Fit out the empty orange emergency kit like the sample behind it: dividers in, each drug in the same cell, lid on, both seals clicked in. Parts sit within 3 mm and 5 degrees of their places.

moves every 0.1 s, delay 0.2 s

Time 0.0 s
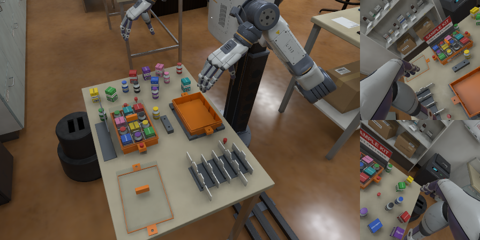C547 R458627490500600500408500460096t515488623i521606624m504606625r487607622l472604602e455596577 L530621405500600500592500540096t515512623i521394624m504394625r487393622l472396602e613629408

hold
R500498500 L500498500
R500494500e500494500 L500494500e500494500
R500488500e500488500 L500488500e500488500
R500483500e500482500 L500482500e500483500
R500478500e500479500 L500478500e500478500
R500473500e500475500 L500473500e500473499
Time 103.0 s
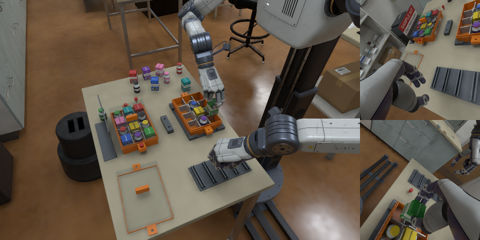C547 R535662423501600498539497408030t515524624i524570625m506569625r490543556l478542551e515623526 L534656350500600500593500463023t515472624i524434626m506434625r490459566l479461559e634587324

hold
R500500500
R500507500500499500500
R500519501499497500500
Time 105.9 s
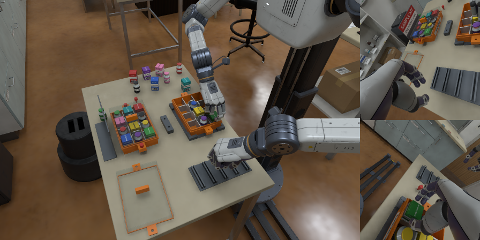C547 R536674423501600496542496409039t515520625i524574625m506574626r490540566l478539559e518625527 L534656350500600500593500463023t515472624i524434626m506434625r490459566l479461559e634587324

hold
R494493511500505500500t500496500i500504500m500504500
R488487523500512500500
R484488534500521500500
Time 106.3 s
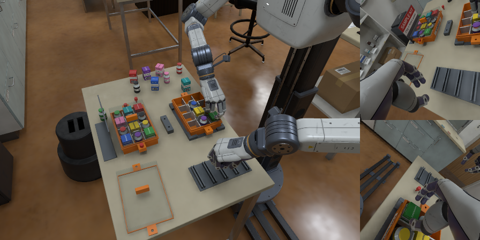C547 R536673423501600496542496409039t515519625i524574625m506574626r490540566l478539559e517624528 L534656350500600500593500463023t515472624i524434626m506434625r490459566l479461559e634587324

R483493538500529500500
R482497540501533500500
R482498539501534500500
R481500538500533500500
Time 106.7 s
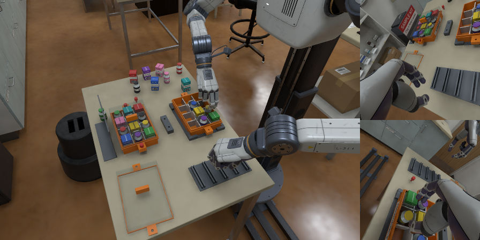C547 R529668437500600496510496401047t515516625i524578625m506578626r490540566l478539559e525621547 L534656350500600500593500463023t515472624i524434626m506434625r490459566l479461559e634587324

R481502538500533500500
R481503539501534500500
R482503539501534500500
R481504539501534500500
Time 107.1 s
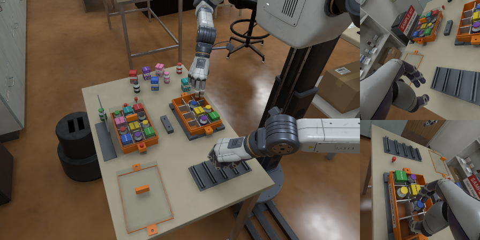C547 R521668453499600497463497407047t515516625i524578625m506578626r490540566l478539559e537617561 L534656350500600500593500463023t515472624i524434626m506434625r490459566l479461559e634587324

R481505539501534500500
R481507539501534500500
R481509539501532500500
R483514535501524500500
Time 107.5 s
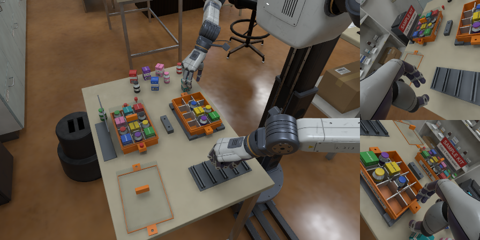C547 R514670469498600498425498434047t515516625i524578625m506578626r490540566l478539559e549615569 L534656350500600500593500463023t515472624i524434626m506434625r490459566l479461559e634587324

R486517528501514500500
R492512516501506500500 L500500500
R497505506
hold
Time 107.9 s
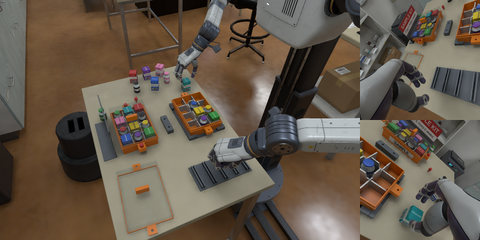C547 R508675482498600499409498459047t515516625i524578625m506578626r490540566l478539559e554613572 L534656350500600500593500463023t515472624i524434626m506434625r490459566l479461559e634587324

hold
hold
R500504500t500507500i500495500m500494500
R500508500
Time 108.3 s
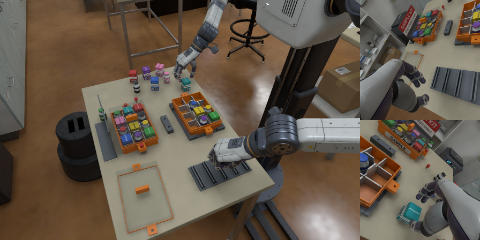C547 R508676483498600499409498460047t515516625i524578625m506578626r490540566l478539559e554613572 L534656350500600500593500463023t515472624i524434626m506434625r490459566l479461559e634587324

R500511500i500495500m500494500
R501511500t500505500i500495500m500494500
R501507499t500505500i500495500m500494500
Rt500500499i500495500m500499500
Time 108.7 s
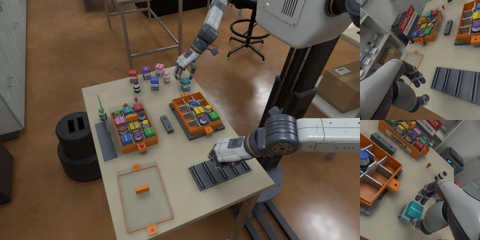C547 R508679483498600499409498460035t515522625i524572625m506571626r490540566l478539559e556614571 L534656350500600500593500463023t515472624i524434626m506434625r490459566l479461559e634587324

R500501500t500504499i499499500m500498499
R500500500t501510498i499497499m500496498r500500498l501500499
R500493500t502516497i499495499m500493498r500500497l501500497
R500483497t502516496i499494498
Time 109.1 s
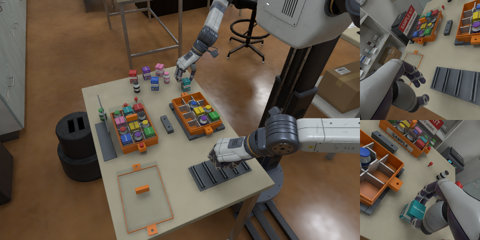C547 R508680482498600499409498460032t515522624i524570626m507569626r490540566l478539559e556615571 L534656350500600500593500463023t515472624i524434626m506434625r490459566l479461559e634587324

R501474485i499493498m499492497r500500497
R503470472t501514497i499492498r500500497l501501498e491518481
R504470460500501500500l501501498e491532467
R504472453500501501500r500500497l500500498e491539455
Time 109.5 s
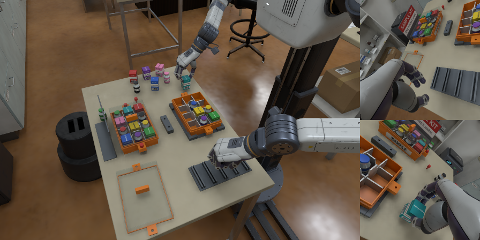C547 R508672479498600499409498460030t515525624i523570625m506569625r490540562l479539556e554618568 L534656350500600500593500463023t515472624i524434626m506434625r490459566l479461559e634586324

R505477450l500500498e491540448
R505483453t500515496m500493498r500501497l500500498
R504495465
R502504478499500500500l500501498
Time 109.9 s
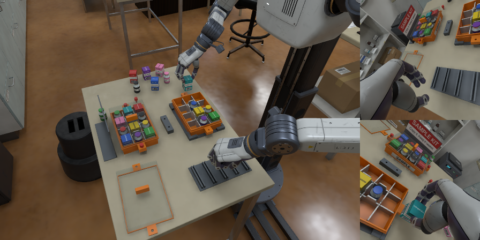C547 R510662460497600499408497460030t515524624i523569625m506569625r491540559l479540553e550633548 L534656350500600500593500463023t515472624i524434626m506434625r490459566l479461559e634586324

R501506490i500493499r499501498
hold
R500501500
Rm500492498r500502499l500501500
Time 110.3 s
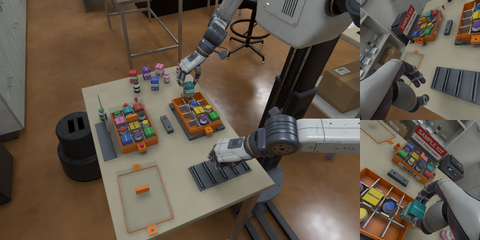C547 R510662452497600499408497460030t515524624i524569625m506569625r490541557l479541551e550636542 L534656350500600500593500463023t515472624i524434626m506434625r490459566l479461559e634586324

hold
R501507501
R501519501500499499500
R501528501499499499500
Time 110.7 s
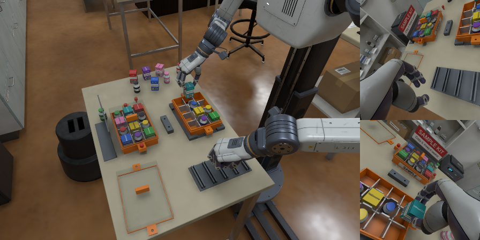C547 R510663452497600498408497460030t514524624i524569626m507569626r490543556l478542551e550636542 L534656350500600500593500463023t515472624i524434626m506434625r490459566l479461559e634586324

R501531501
R501527501
R500519500
R500511499
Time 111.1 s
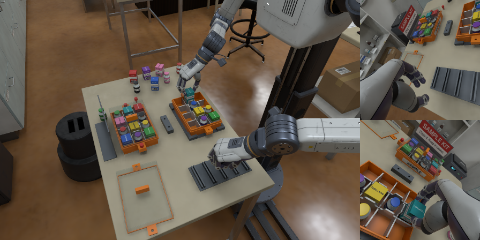C547 R511674452498600498409498460030t514524624i524569626m507569626r490543556l478542551e554636544 L534656350500600500593500463023t515472624i524434626m506434625r490459566l479461559e634586324

hold
R500501500
hold
hold
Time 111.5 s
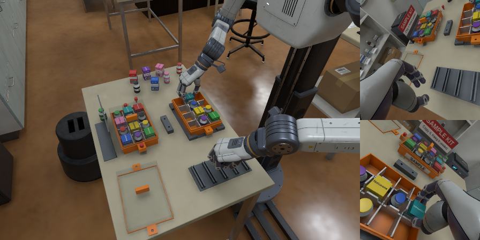C547 R511678452498600498409497460030t514524624i524569626m507569626r490543556l478542551e555636544 L534656350500600500593500463023t515472624i524434626m506434625r490459566l479461559e634586324

Rt501507499i499496499m500496499
Rt501500500i500499500m500499500
R500501500t500498500i500502500m500502500
Rt500496500i500505500m500505500
hold
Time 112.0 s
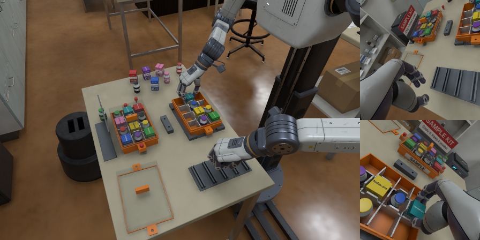C547 R511678452498600498409497460032t515523624i524570626m507569626r490543556l478542551e555636545 L534656350500600500593500463023t515472624i524434626m506434625r490459566l479461559e634586324

hold
Rr500498504l501498502
Rl500499503
Rr500498507l501498506
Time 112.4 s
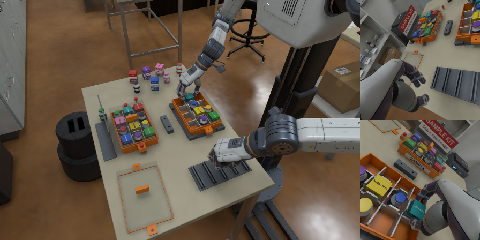C547 R511678452498600498409497460040t515520624i524574626m507574626r490543556l478542551e555636545 L534656350500600500593500463023t515472624i524434626m506434625r490459566l479461559e634586324

Rr500500504l500499504
R500495500r500500502
R500487500r500500502l500500502e493499500
R494482500
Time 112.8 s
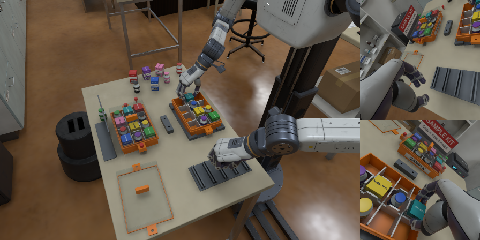C547 R511678452498600498409497460040t515519624i524574626m507574626r490541563l479540557e555636544 L534656350500600500593500463023t515472624i524434626m506434625r490459566l479461559e634586324

R484482499r500500502
R468485498499500499500r500500502l500500501
R452489498498500498500
R440493497496500498500r500499501
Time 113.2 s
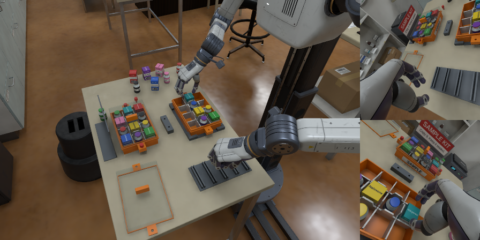C547 R507671452498600497408497460040t515519624i524574626m507574626r490541564l478540558e549635544 L535656350500600500593500463023t515472624i524434626m506434625r490459566l479461559e634586324

R436495496495500498500l501500501
R434496496495500498500
R435497495495500498500e467488487
R435499494495500498500
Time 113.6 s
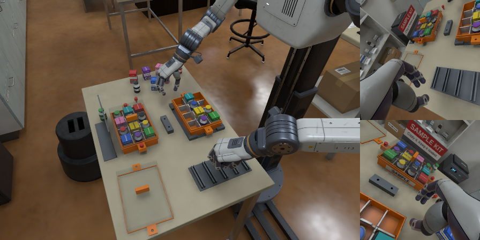C547 R483669451501600492408498460040t515519624i524574626m507574626r490540566l479539559e536632540 L534656350500600500593500463023t515472624i524434626m506434625r490459566l479461559e634586324

R436500493495501498500
R435501492495501498500
R435502490495500498500
R436504488495500499500
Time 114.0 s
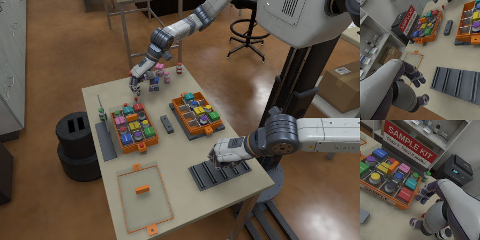C547 R456668448505599485408499460040t515519624i524574626m507574626r490540566l479539560e523627531 L534656350500600500593500463023t515472624i524434626m506434625r490459566l479461559e634586324

R437505484495501499500
R442507480496501499500
R450509474497500499500
R465512473498500500500
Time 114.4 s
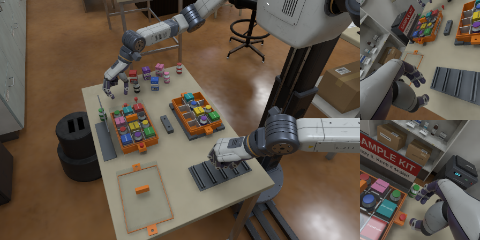C547 R430669443508597478408499461040t515519624i524574626m507574626r490540566l479539560e510620515 L534656350500600500593500463023t515472624i524434626m506434625r490459566l479461559e634586324

R483513476
R497512483
hold
R501502498
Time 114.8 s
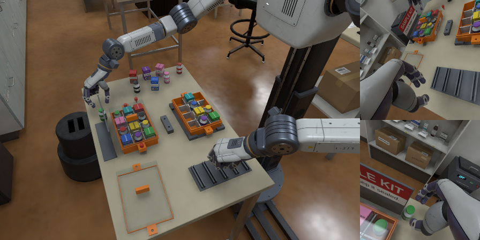C547 R418674433509597476408499461040t515519624i524574626m507574626r490540566l479539560e504614498 L534656350500600500593500463023t515472624i524434626m506434625r490459566l479461559e634586324

R500501500500500500500
hold
hold
hold
